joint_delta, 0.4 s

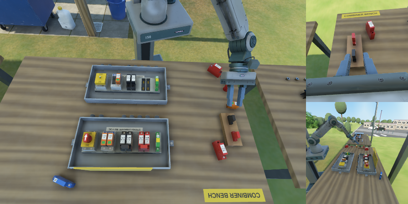R joints 6 45 35 101 70 -47 120, 724 117 104, 76 -24 -61, -30 -96 0, 29. Torso joints 505. Base. Camera 862 -293 606, -42 18 -89, 31 95 5

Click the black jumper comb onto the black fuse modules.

R490529506459499492483500 B500500500
